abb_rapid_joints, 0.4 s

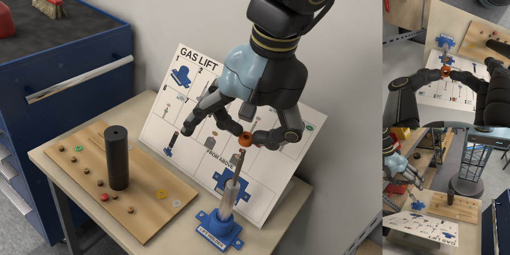R joints 49 47 36 82 -25 55 -120, 778 -337 1053, 12 5 -99, -35 94 1, 16, tips 0 -22 158, 30 96 176, 0 17 160, -30 94 176. Torso joints 562. Camera 414 -522 1393, 58 49 -65, 71 -69 11
MoveAbsJ [49.5,46.7,36.4,82.2,-25.1,54.6,-120.1], vmax, fine, tool0;
g_MoveTo 16.0;
Set_thumb [0.0,-22.3,158.5];
Set_index [30.3,95.8,175.6];
Set_middle [0.0,17.1,160.0];
Set_ring [-30.3,94.2,176.3];
Set_torso [562.2];

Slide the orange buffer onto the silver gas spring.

MoveAbsJ [49.9,46.9,36.2,83.0,-25.3,53.6,-120.4], vmax, fine, tool0;
g_MoveTo 1.1;
Set_thumb [0.0,-15.9,155.2];
Set_index [30.3,95.4,175.8];
Set_middle [0.0,7.6,155.1];
Set_ring [-30.3,95.1,176.5];
